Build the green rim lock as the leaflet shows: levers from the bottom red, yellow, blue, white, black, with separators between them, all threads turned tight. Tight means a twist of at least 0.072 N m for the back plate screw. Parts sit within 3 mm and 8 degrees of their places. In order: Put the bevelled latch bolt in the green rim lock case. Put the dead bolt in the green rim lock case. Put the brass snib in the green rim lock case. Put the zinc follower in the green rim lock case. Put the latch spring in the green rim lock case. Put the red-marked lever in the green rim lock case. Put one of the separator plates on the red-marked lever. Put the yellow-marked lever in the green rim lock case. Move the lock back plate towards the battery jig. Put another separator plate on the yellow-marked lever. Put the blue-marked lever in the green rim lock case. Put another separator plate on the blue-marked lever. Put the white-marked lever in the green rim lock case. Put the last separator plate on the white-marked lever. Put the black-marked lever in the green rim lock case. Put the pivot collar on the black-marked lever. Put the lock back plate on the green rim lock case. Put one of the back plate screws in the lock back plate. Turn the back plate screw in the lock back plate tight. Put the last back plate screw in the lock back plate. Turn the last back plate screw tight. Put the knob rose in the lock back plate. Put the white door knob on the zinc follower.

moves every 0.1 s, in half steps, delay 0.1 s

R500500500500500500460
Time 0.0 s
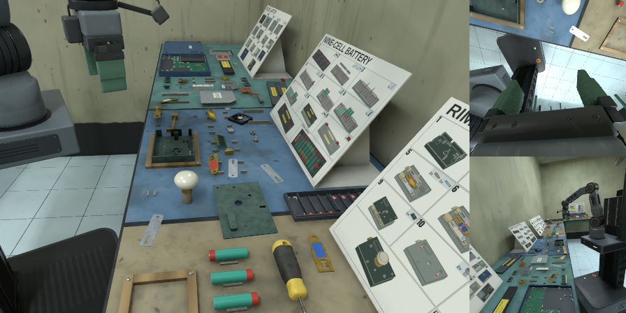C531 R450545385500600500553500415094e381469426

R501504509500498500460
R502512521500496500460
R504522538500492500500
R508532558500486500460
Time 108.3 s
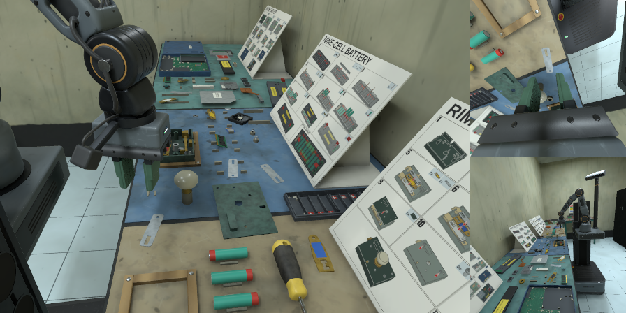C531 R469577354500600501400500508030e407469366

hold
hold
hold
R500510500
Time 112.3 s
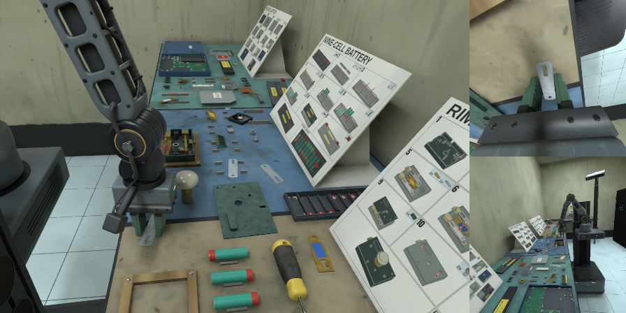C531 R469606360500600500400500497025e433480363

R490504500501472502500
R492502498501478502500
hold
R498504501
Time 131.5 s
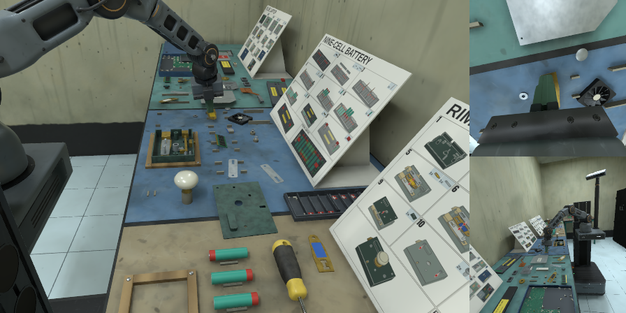C531 R485603498509597523598487516000e435514428

R483506497
R485504496
R491504497
R496502501
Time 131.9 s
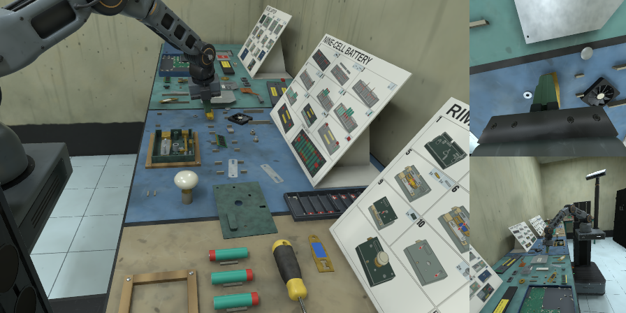C531 R483603497509597523598487516000e434512428

R498496501
R498486501500500500537
R502480499492498503500
R505480497483498507500
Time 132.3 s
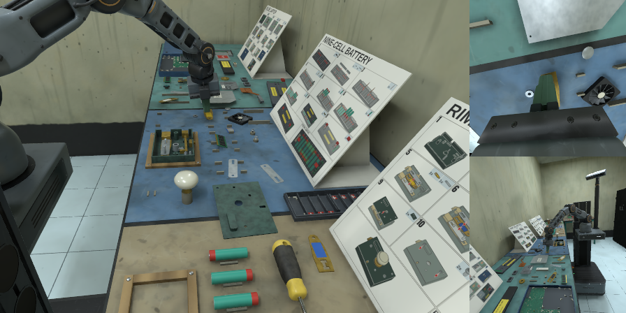C531 R483601497509597523598487516000e434511428

R505484497478498510500
R503486498476498511500
R505488497480500509500
R505490497485500506500
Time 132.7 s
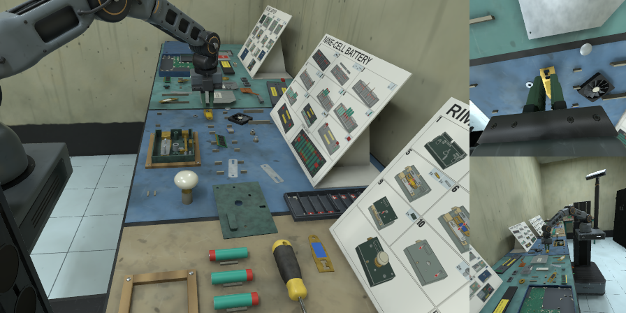C531 R483597497502600507598496519017e435517430

hold
hold
hold
hold
hold
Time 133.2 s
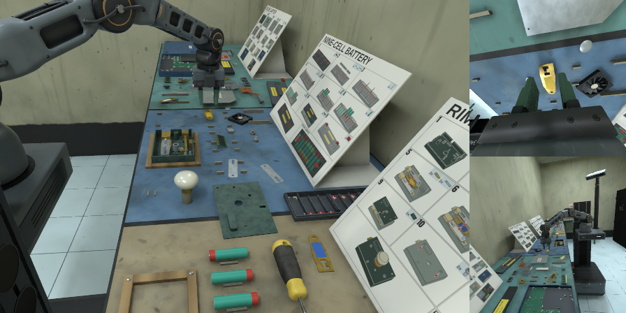C531 R484596496500600501598500519037e436521431

hold
R500500500498500501500
hold
R500500500500500500500
hold
R500500500
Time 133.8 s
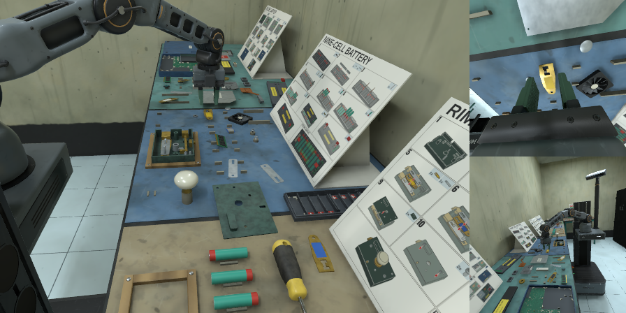C531 R484596496499600500598501519037e436521432

R499512498500498500500
R498522497500496500500
R499526498
R500526500
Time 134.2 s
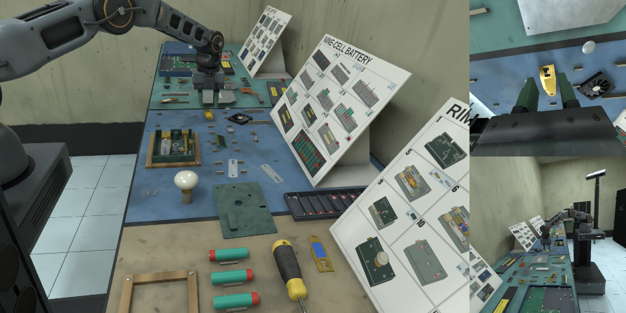C531 R484598496499600500598501521037e436522432

R498526501
R498524501
R500522500
R500518500
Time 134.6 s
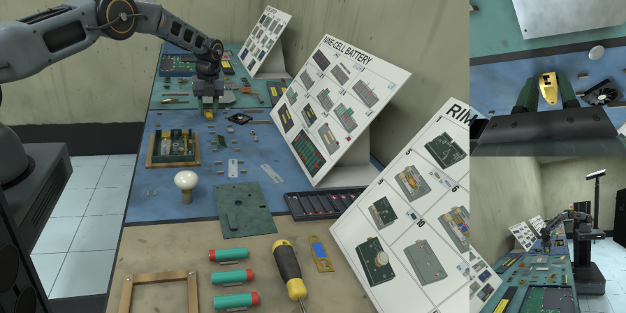C531 R484604496499600500598501521037e437525432

R500510500
hold
R500504500500498500500
hold
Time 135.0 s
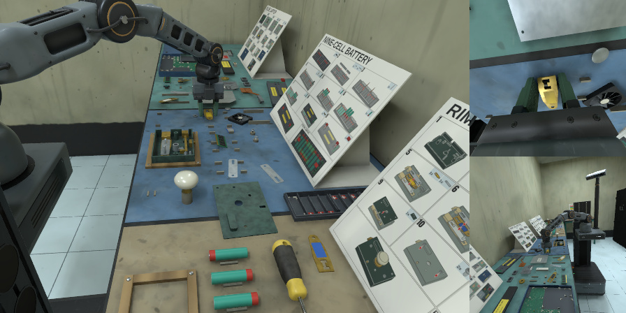C531 R484606496500600500598500521037e437526433

hold
R500496500
R500490500
R500490500
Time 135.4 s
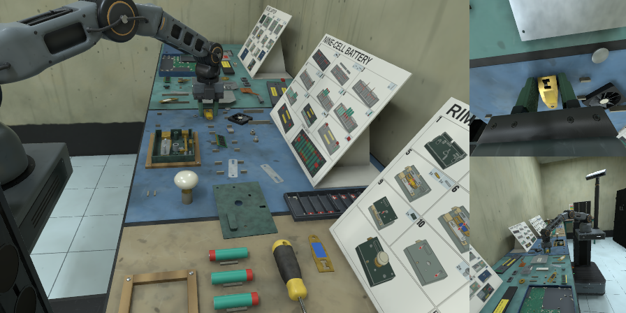C531 R484606496500600500598500522037e437526433

hold
hold
R500500500500500500463
hold
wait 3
